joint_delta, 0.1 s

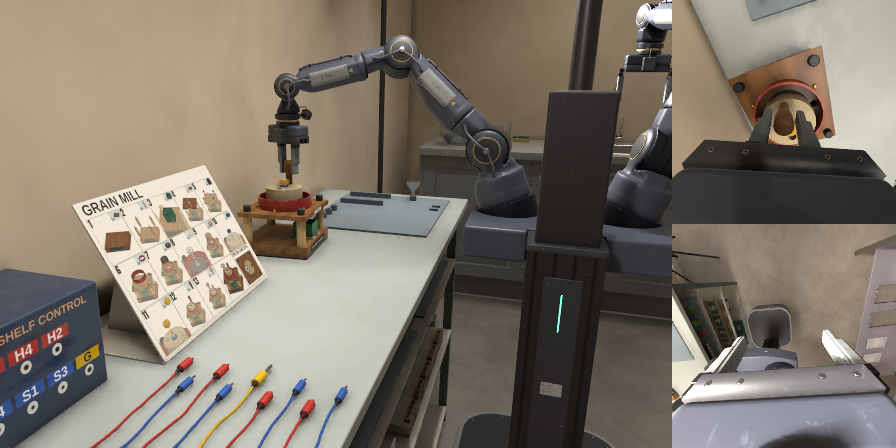R joints -7 9 16 84 -21 95 23, 402 -189 400, 0 0 -100, 0 -100 0, 110. L joints 90 27 -28 61 20 76 -133, -67 725 213, 0 0 -100, -31 -95 0, 33. Torso joints 590. Base. Camera -1453 73 474, 90 33 -27, 35 -94 0

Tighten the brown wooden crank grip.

L477509456495527509762506 B500500500
